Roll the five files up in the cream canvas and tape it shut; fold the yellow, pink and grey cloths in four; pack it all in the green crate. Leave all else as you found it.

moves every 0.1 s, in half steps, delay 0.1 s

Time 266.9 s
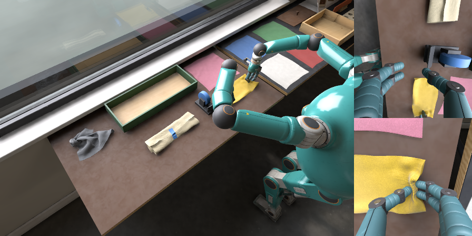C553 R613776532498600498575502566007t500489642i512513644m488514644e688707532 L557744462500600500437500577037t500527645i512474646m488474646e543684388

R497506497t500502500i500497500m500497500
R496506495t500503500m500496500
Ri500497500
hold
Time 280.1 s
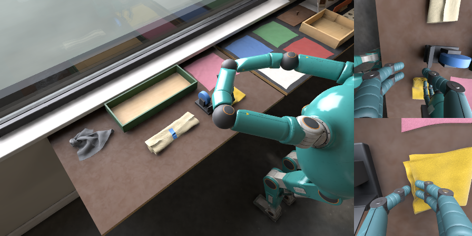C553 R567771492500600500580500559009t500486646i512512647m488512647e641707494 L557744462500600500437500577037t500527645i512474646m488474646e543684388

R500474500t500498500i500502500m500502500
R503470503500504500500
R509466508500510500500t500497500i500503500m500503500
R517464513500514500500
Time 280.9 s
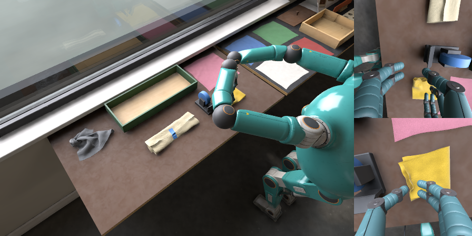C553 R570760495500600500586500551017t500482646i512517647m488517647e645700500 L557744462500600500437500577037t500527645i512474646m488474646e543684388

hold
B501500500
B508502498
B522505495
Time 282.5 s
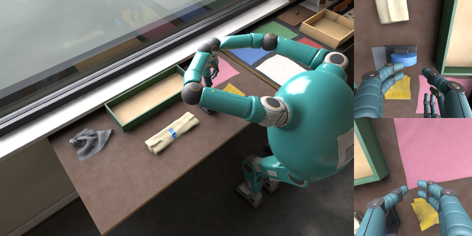C553 R546759524500600500588500547018t500482646i512517647m488517647e621700525 L532744492500600500441500581037t500527645i512474646m488474646e513684419

hold
hold
R510498505500506500500 L504500505
R519500513500514500500t500499500i500501500m500501500 L506500511
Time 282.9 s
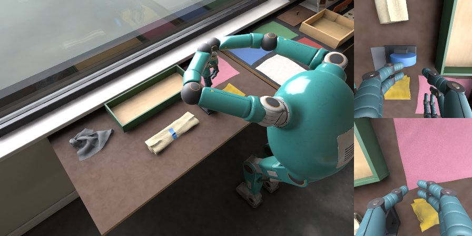C553 R546759524500600500589500546018t500482646i512517647m488517647e621700525 L532744492500600500441500581037t500527645i512474646m488474646e513684419

R527500519500522500500 L509500516
R533498523500526500500t500498500i500502500m500502500 L514500519
R538498528500530500500t500499500 L516502522
R543498528499534498500t500498500i500502500m500502500 L514504525
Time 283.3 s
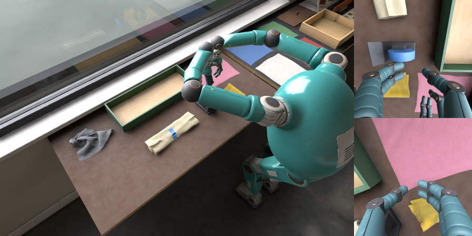C553 R553759529499600500595500530020t500480646i512518647m488518647e627700532 L534744496500600500441500581037t500527645i512474646m488474646e514684422

R543498528499534498500t500499500 L514504525
R540498527500534500500t500498500i500502500m500502500 L514504525
R540500527500534500500t500499500 L514504523
R540500527498534501500t500498500 L516506522
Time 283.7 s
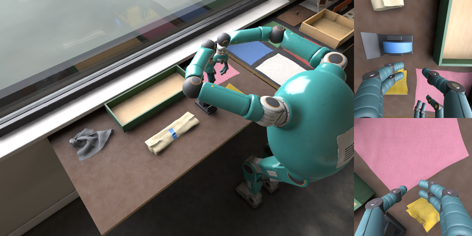C553 R562759535500600501600500504024t500479646i512520647m488520647e635699540 L537745501500600500441500581037t500527645i512474646m488474646e515685428

R540498525498534501500t500499500 L514506523
R540500525499532498500t500499500i500502500m500502500 L514506523
R540500525499532498500t500499500 L513506521
R540500525499534498500t500498500 L513510521
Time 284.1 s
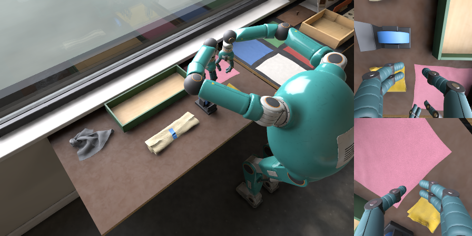C553 R571759540500600500598500479027t500477646i512521647m488521647e644699546 L541747506500600500441500581037t500527645i512474646m488474646e516686434

R542504526499534498500 L514516525500502500500
R545508528499534498500i500502500m500502500 L512522525
R547512529500534500500t500499500 L513528527500500500500
R546514527500534500500t500499500 L515534527
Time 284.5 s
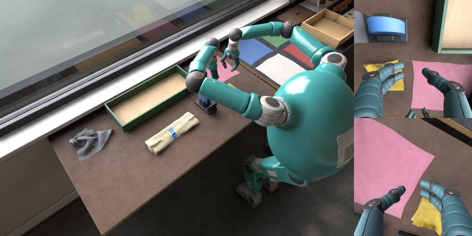C553 R581760546500600500589500454030t500476646i512523647m488523647e654699551 L543751512500600500442500581037t500527645i512474646m488474646e518688440

R544518526499532498500i500501499m500501499 L514540525
R541520525499532498500t500498499i500502499m500502499 L512544524
R536522522500534500500t500498500 L511544520499500498500
R529522518500534500500 L509542516e508518518
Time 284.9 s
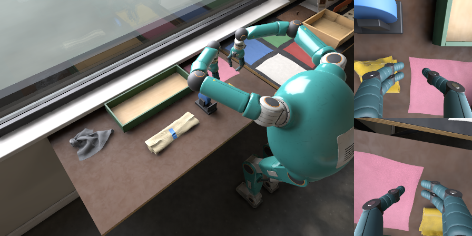C553 R590764551500600500574499433033t500474645i512525646m488525646e663701555 L547760517500600499441501581037t500527645i512474646m488474646e521693446

R518520511499528498500 L506538511e507512515
R510520505499524498500 L502532506
R503520501500514500500 L501530502
R500520500 L500528500
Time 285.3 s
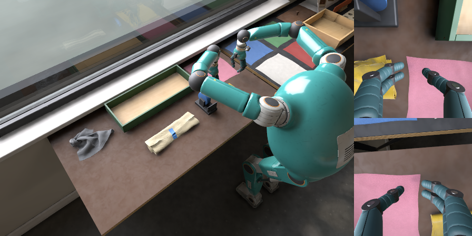C553 R594769553501600499559499419035t500473646i512526646m488526646e668703556 L548768519501600499441501581037t500527645i512474646m488474646e522696449

R500520500 L500524500
R500520500 L500522500
R500516500 L500516500
R500510500 L500512500
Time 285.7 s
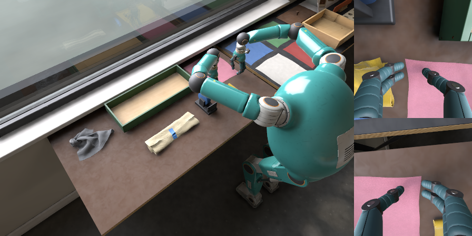C553 R594773553501600499559499419035t500473646i512526646m488526646e668705556 L548773519501600499441501581037t500527645i512474646m488474646e522699450

R500506500
hold
hold
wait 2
R500504500 L500504500
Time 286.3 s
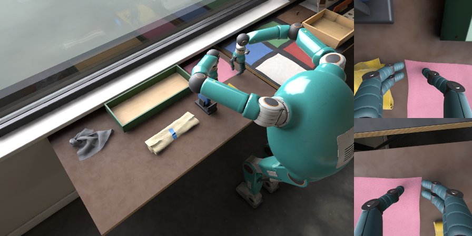C553 R594774553501600499559499419035t500473646i512526646m488526646e668706556 L548774519501600499441501581037t500527645i512474646m488474646e522700450

R500506500 L500506500
R500506500 L500506500
R500506500 L500506500
R500506500 L499508498
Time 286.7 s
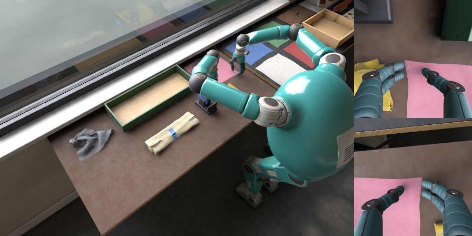C553 R594775553501600499559499419035t500473646i512526646m488526646e667706556 L548775519501600499441501581036t500527645i512474646m488474646e522701450

R500508500
hold
Rt500502500i500499500m500499500 L500506500t500499500m500501500
R500508500t500505499i500497500m500497500 Lt500495499i500504499m500504499
R499508503t500510497i500493498m500493498 L499506503t500500501i500501500m500501500
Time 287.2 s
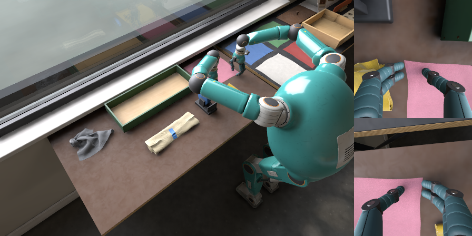C553 R594775554500600500559500419034t500474645i512525646m488525646e667707556 L548775519501600500441500581036t500527645i512474646m488474646e522701450

R499506503t500515495i500489497m500489497 L497506503t500494499i500505499m500505499
R499506503t500518494i500485496m500486496 Lt500499501i500502501m500502501
R499504503t500512496 L499506503t500497500i500503500m500503500
R497502503t500506499i500493499m500493499 L498506501t500488497i500509498m500509498
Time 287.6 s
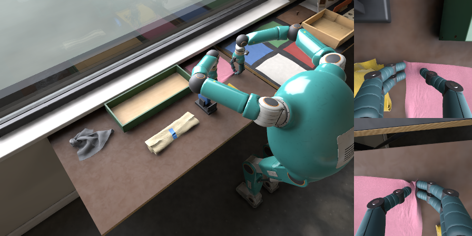C553 R594776554501600499559499419005t500491640i512513643m488513643e667707555 L547775520501600500441500581028t500522644i512477646m488478646e522701450

R497502503t500500502i500498501m500498501 L498506501t500480493i500516495m500516495
R497506503t500499502i500500501m500500501 L499504503t500480492i500516495m500516495
R497506505t500498502i500501501m500501501 L497502503t500488496i500511497
Rt500498502i500501502m500501502 L497504505t500496500i500505499m500505499
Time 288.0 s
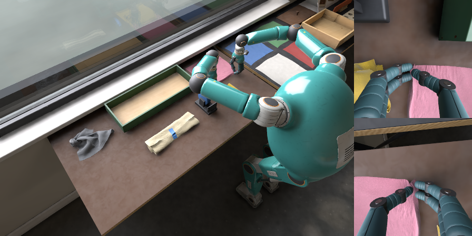C553 R593776555501600499559499419003t500492642i512512644m488511644e666707555 L547776520501600499441501581000t500504639i512492642m488491642e523701451

R497508505t500497502m500501502 L497506505t500500502i500502501m500502501
R497508505t500500501i500498501m500498501 L497506505t500501502i500501501
R497508505t500501500 Lt500503502i500500501m500501501
R497508505t500501500m500498500 L497508503t500503502i500499501
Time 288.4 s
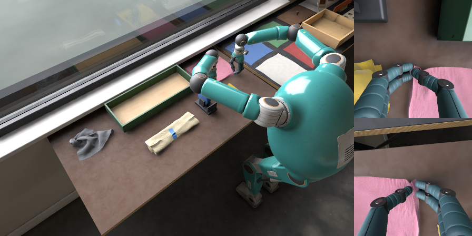C553 R593776555501600499559499419004t500490643i512512645m488512645e666707555 L546776521501600499441501581000t500505641i512492644m488491644e523702451

Rt500499501i500499501 Lt500504503i500498502m500499502
Rt500498501i500500501m500500501 Lt500505503i500498502m500498502
Rt500497501i500501501m500501501 Lt500505503i500498502
hold
Rt500497502 Lt500505502
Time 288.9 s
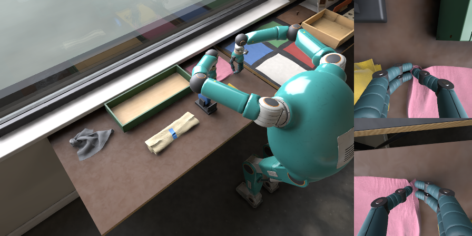C553 R593776555501600499559499419004t500490643i512512645m488511645e666707555 L546775521501600499441501581000t500507642i512491645m488490645e523702451

Ri500501501m500502501 Li500498501
R499508503t500499501i500500501m500500501 L498510501t500503502i500499501m500500501
R499506504t500502499i500497499m500497499 L499508503t500500501i500501500m500502500
R497504505t500506497i500494498m500494498 L497506503t500498500i500503500m500504499
Rt500507497i500494498m500494498 L497504503t500495498i500505498m500506498
Li500506498
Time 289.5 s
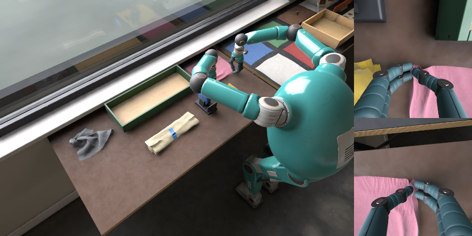C553 R592776556501600499559499419001t500492643i512510645m488509645e666707555 L546775521501600499441501581000t500506643i512492645m488492645e523702451

R499504503 L499502503m500505498
Lt500496499
Li500504499
hold
Rm500495499 Lm500506498
Lt500496498i500505498
R500502500i500494499
R502496499 L499496498t500495498
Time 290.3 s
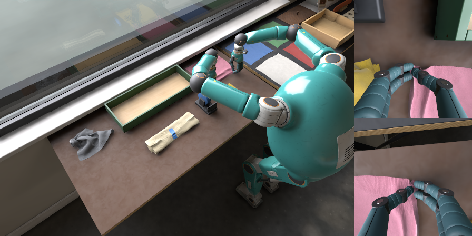C553 R592776556501600499559499419000t500493643i512510645m488509645e665707555 L546775522501600499441501581000t500505643i512493645m488492645e523702452

R502488499i500494498 L501488497
R502480499t500505498m500495498 L501482497
R503476497 L503480497
R503476495 L504478494
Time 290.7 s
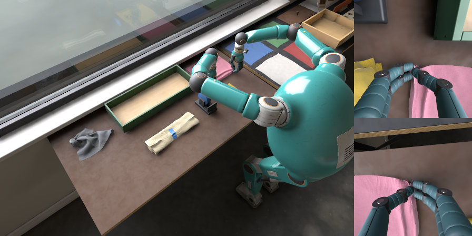C553 R592773556501600499559499419000t500494642i512508645m488508645e666706555 L546773521501600499441501581000t500505643i512493645m488492645e523700451

R504474492 L504474492
R507470489 L505472490
R511468488 L511468488
R513466483 L514466485
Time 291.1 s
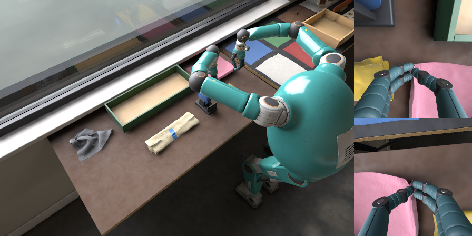C553 R593767554501600499559499419000t500494642i512508645m488508645e667703556 L547767520501600499441501581000t500505643i512493645m488492645e522697449

R515464481 L515462481498500501500
R516460478 L515460476
R515464481 L514464479
R509480489 L509480489
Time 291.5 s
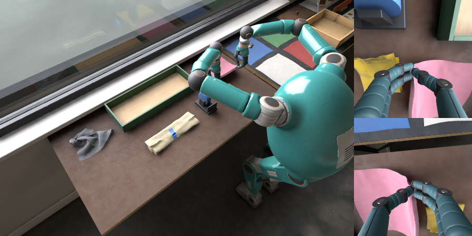C553 R596759550500600499559499419000t500494642i512508645m488508645e671699556 L550759516500600499441501581000t500505643i512493645m488492645e521693447

R503496497
hold
L498500501
hold
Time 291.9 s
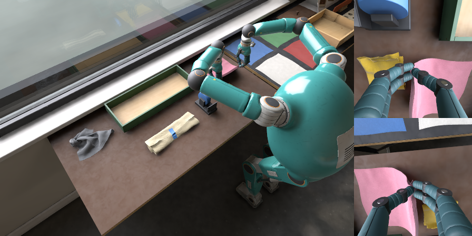C553 R598757549501600499559499419000t500494642i512508645m488508645e672697556 L551757514500600499441501581000t500505643i512493645m488492645e521691446

hold
R499500504 L497500505
R497498511 L496498514
R495496518500502500500 L493496523
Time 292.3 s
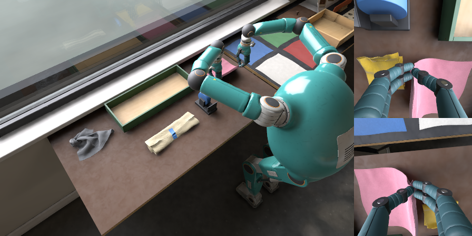C553 R598756549501600499559499419000t500494642i512508645m488508645e671697556 L551756515501600499441501581000t500505643i512493645m488492645e521691446

R493496523 L489496531502502499500
R490496528 L486498534503502501500
R489498531503502501500 L484500535501502502500
R487500531 L482500535501502502500
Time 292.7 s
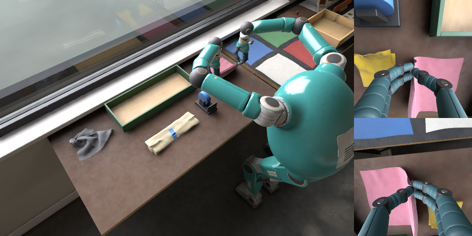C553 R596756555501600499558499418000t500494642i512508645m488508645e670697556 L549756522500600499442501582000t500505643i512493645m488492645e523692450

R485500532 L482500535503502501500
R483504531503500501500 L479504534
R478510530503500503500 L477510533503500503500
R479516532503502503500 L476516531505500503500
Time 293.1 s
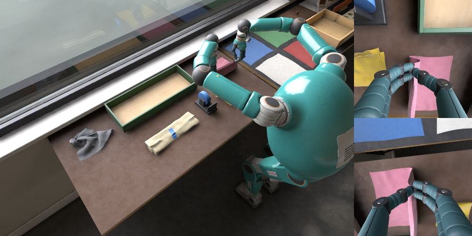C553 R592756562500600501557501418000t500494642i512508645m488508645e667698556 L544756529500600500443500582000t500505643i512493645m488492645e526693455

R478520530505500503500 L478520530505500503500
R478522530505500503500 L478522528503500503500
R480522529 L479522528503500503500
R481522527503500503500 L481522527505500503500
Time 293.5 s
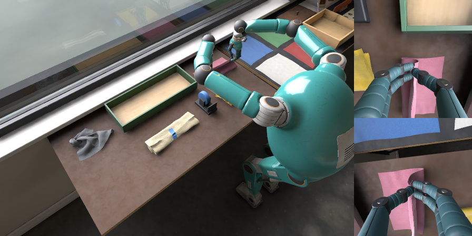C553 R588760569498600503557504418000t500494642i512508645m488508645e663700554 L539761536498600503443496582000t500505643i512493645m488492645e529696459

R481524525505500503500 L481524527505500503500
R483524524505500503500 L481524525503500503500
R484524522503500503500 L484524522503500503500
R487520519503500503500 L487522519
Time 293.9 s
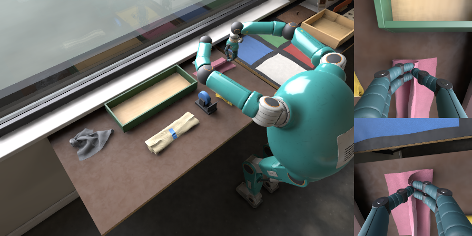C553 R584766574496600506557507418000t500494642i512508645m488508645e659703553 L535766542496600505443493582000t500505643i512493645m488492645e532700463

R490516514 L490518514503500501500
R496510508 L494510506
L499504503501500502500
L500500500
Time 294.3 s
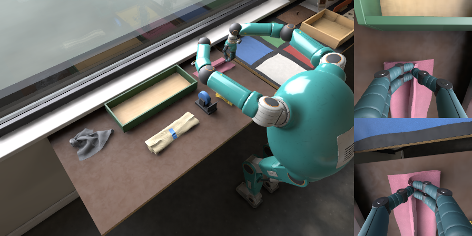C553 R582769577495600507557509418000t500494642i512508645m488508645e656705552 L534769544496600507443492582000t500505643i512493645m488492645e534702465

R500500500
hold
hold
R499504503 L499502503
R497506505 L499506503
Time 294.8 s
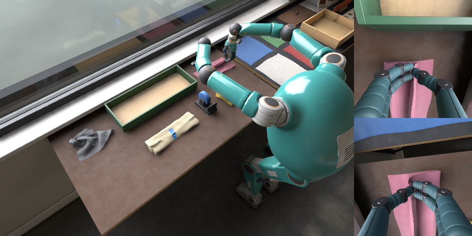C553 R582769577495600507557509418000t500494642i512508645m488508645e656705552 L534769544495600507443491582000t500505643i512493645m488492645e535702465

R496510506503500501500 L499510504502500499500
R494512508 L497512505503500501500
R494512508 L497512505
R496512508 L499514504
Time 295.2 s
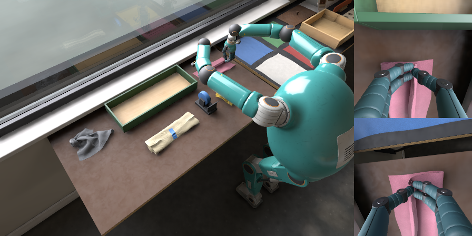C553 R581771578494600508557510418000t500494642i512508645m488508645e655706552 L533771545495600508443490582000t500505643i512493645m488492645e535703466

R496510508 L499512504
R497508505503500501500 L499508503503500501500
R499504503
hold
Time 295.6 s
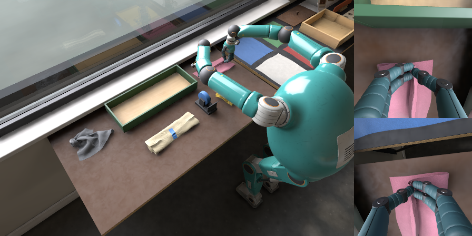C553 R580773580494599509557510418000t500494642i512508645m488508645e654707551 L533773546494599509444489582000t500505643i512493645m488492645e536705466

hold
hold
R499498498497500499500t500503499i500497499m500497499 L499502498497500499500t500497499i500504499m500505499
R501498497t500497501i500502500m500501500 L503500495t500502501i500499500m500500499
R503498497t500491502i500507501m500507501 L505500496t500510502i500493501m500493501
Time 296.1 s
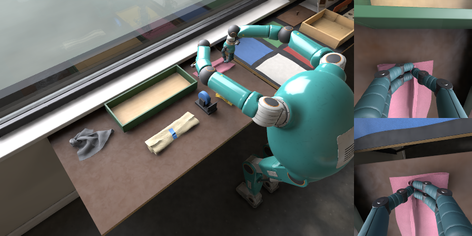C553 R580773579494600508557510418000t500493643i512508645m488508645e654707551 L533773546494600508443490582000t500506643i512493645m488492646e536705466

R505500496t500490503i500507502 L505500496497500499500t500509502m500494501
R503500495497500499500t500489502i500510501m500510501 L503500495t500515502i500489501m500489501
R503500495t500494501i500506501m500505501 L503500495t500508501i500495501m500495501
R503498495t500493500i500507500m500507500 L503498495499500498500t500508500i500492500m500492500
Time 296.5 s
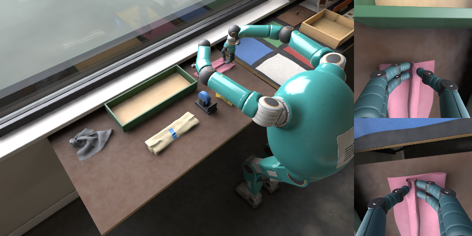C553 R581773579495600507557509418017t500482645i512516646m488516646e654707551 L534773545495600507443491582017t500518645i512484646m488484646e535705466

R504498494499500498500t500496500i500504500m500504500 L504498494t500503500i500496500m500495500
R505500496t500494500i500506500m500507500 L504498494497500499500t500505500i500493500m500493500
R503500495497500499500m500505500 L503500495
hold
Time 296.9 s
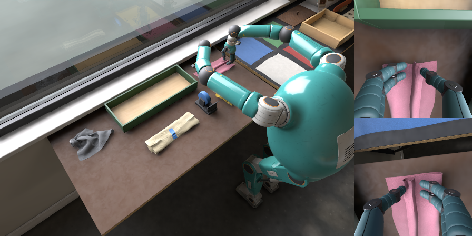C553 R582773577496600507557508418030t500476645i512523647m488523647e655707551 L535773543496600506443493582030t500524645i512478646m488477647e535704465

L502500499
hold
hold
R496500506t500498500i500502500m500502500 L496500506t500502500i500498500m500498500
R491500511t500496500i500504500m500503500 L491500511t500504500i500496500m500496500
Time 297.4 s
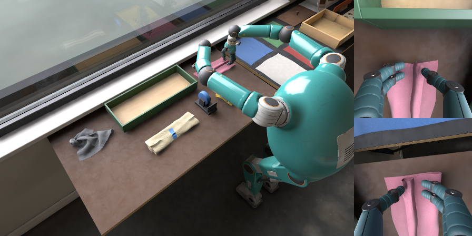C553 R582773577496600506557507418033t500474645i512525647m488525647e655707551 L535773543496600506443493582033t500526645i512475647m488475647e534704465

R490500514503500501500m500503500 L490500516
R490500514t500496500i500504500m500504500 L490500516503500501500t500503500i500497500m500497500
R492498515 L490500514t500502500i500497500m500497500
R492498513t500497500i500503500m500504500 L488500514t500504500i500496500m500496500
